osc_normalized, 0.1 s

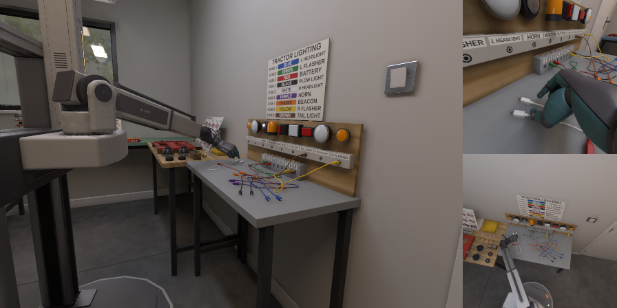R 679 490 822, 55 29 -79, 58 -81 11, 10, tips 15 27 122, 15 69 123, 6 36 87, -8 31 78, -18 32 70. Base. Camera 334 -853 1074, 23 96 -17, 97 -23 2

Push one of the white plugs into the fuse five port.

[0.061, 0.009, -0.026, 0.002, -0.007, 0.011, 0.82, 0.000, 0.017, 0.001, 0.000, -0.010, 0.000, 0.000, 0.000, 0.000, 0.000, 0.000, 0.000, 0.000, 0.000, 0.000, 0.000, 0.000, 0.000]
